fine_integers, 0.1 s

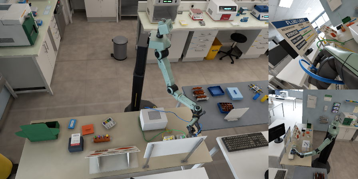R 490 -672 181, 39 -86 -32, -91 -41 0, 2, tips 22 41 128, 24 69 131, 8 54 76, -13 52 67. Base. Camera -34 -1465 1571, -6 66 -75, 99 16 6
48980,-67240,18054,17945,-11593,12890,188,2210,4058,12835,2424,6940,13088,827,5372,7586,-1336,5190,6679,0,0,0

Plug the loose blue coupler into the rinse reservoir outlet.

48981,-67258,17739,17941,-11512,12838,12,2346,4964,12407,2658,6076,12612,825,5370,7596,-1338,5193,6671,19,1,6
